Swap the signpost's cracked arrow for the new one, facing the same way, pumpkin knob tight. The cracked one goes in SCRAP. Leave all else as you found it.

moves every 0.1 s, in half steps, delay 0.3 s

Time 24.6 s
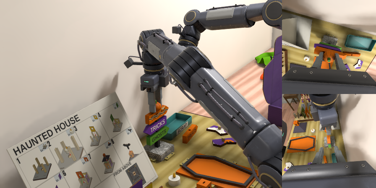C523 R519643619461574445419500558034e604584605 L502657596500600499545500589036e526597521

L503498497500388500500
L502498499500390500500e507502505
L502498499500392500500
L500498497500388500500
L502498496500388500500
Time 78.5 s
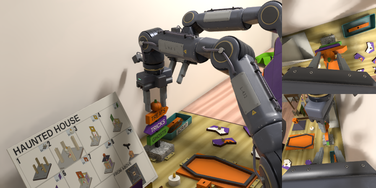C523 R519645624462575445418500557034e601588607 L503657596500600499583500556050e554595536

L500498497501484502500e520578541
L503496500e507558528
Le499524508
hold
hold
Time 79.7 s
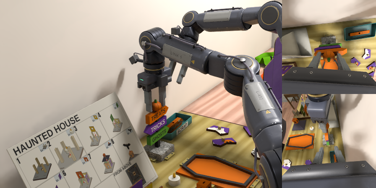C523 R519645624462575445418500557034e601588607 L503657596500600500573500569050e563613547

hold
L500498497500520500492
L500498497500564500500
L500498497500600500500e494498499
L500498497502614499500
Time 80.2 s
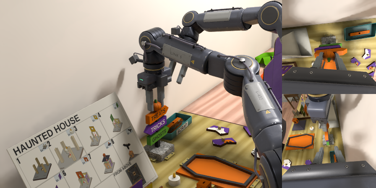C523 R519645624462575445418500557034e601588607 L503657596500600500574500568036e563613547

L500498497502616499500
L500498497500614500500e496496498
L500498497500616500500
L500498497500614500500e496498498
L500498497502614499500
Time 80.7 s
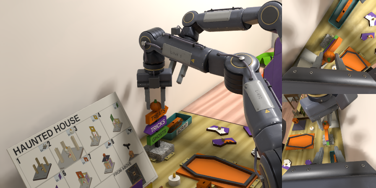C523 R519645624462574445418500557034e601588607 L503657596500600500600500494036e563611546

L500498497500616500500
L500498497500614500500e490496498
L500498497500614500500
L502498496500616500500
L502498496500616500500e494498499
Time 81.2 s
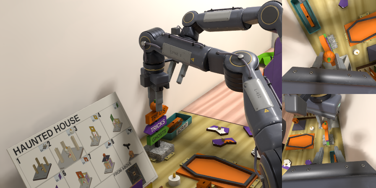C523 R519645624462575445418500557034e601588607 L503657596500600500545500411036e562609546

L500498497500614500500
L500498497500616500500
L502498499500612500500
L502498499500614500500e493498498
L502498499500614500500
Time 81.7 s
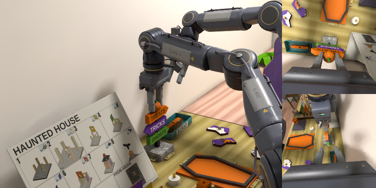C523 R519645624462575445418500557034e601588607 L503657596500600500446500416036e562607545

L502500499500616500500
L503500497500614500500e493494495
L502500496502614499500
L503500497502614499500e495496497
L503500497500616500500
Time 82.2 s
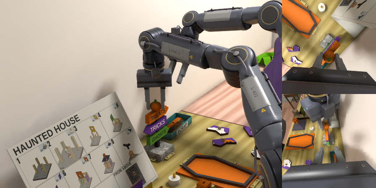C523 R519645624462575445418500557034e601588607 L502657596500600499401500514036e561605544

L503500497500614500500
L503500497500616500500e492494496
L503500497502614499500
L503500497500614500500e492496499
L503500497500600500500
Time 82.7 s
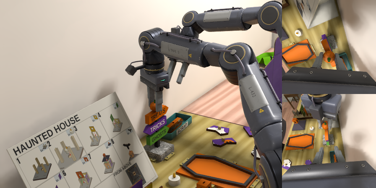C523 R519645624462575445418500557034e601588607 L502657596500600500453500588036e560602542

L503500497500564500500
L503500497499542498500
L502500496500532497500
L502500496502530499500
L502500496500528500500
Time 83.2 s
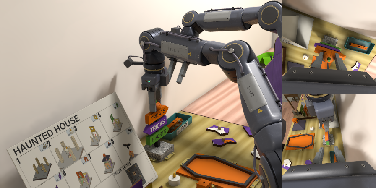C523 R519645624462575445418500557034e601588607 L502657596499600500538500592036e559600541

L502500496499528498500e478484482
L503502495499526498500e454464465
L503502495500528500500e442460457
L502502496502526499500e438474458
L502502496500526497500e435486460
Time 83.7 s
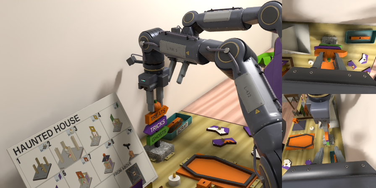C523 R519645624462574445418500557034e601588607 L502657596500600499564501577036e557598539

L502502496500526497500e433496464
L505502496500526497500e434504466
L505502496500524497500e434512469
L505502496500526497500e429522470
L505502496500526497500e429534473
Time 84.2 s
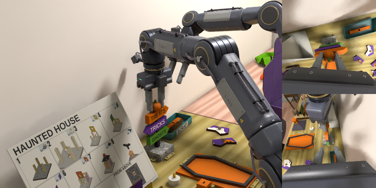C523 R519645624462574445418500557034e601588607 L502657596499600499580501560036e542591528

L503502497500524497500e431548478
L500500497503516497500e449538487
hold
hold
hold
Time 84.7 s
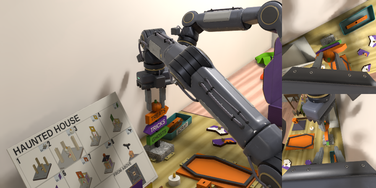C523 R519645624462575445418500557034e601588607 L503657596499600499591502540036e526596521

L502498496500500497514
hold
hold
hold
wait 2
L500500497500496500500
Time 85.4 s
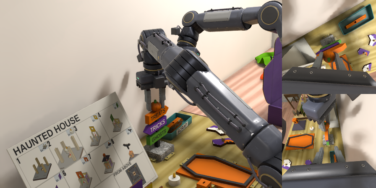C523 R519645624462575445418500557034e601588607 L502657596499600500593501538040e523598520

L503500497500462500500
L503498497500418500500
L500498497500392500500
L500498497500388500500
L500500497500386500500
